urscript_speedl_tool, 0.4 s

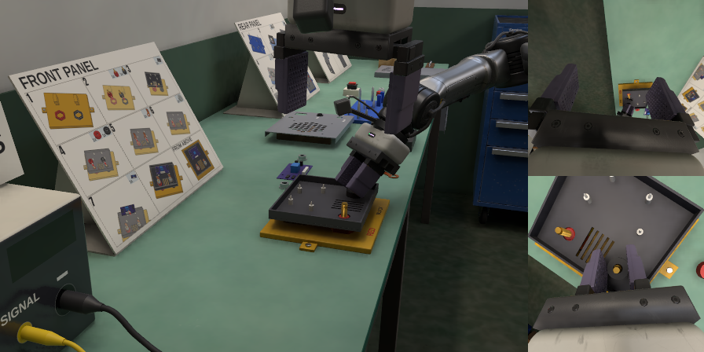R 154 354 931, -59 77 -24, -38 0 92, 29. L 71 116 501, -1 100 5, -84 -4 55, 94. Camera 410, 0 34 94, 100 0 0

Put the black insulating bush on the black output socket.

speedl(in_tool([-0.002, -0.001, 0.004, 0.01, -0.02, 0.01]), a=5) # right
rq_move(137) # right
speedl(in_tool([0.000, 0.000, 0.000, 0.00, 0.00, 0.00]), a=5) # left
rq_move(0) # left
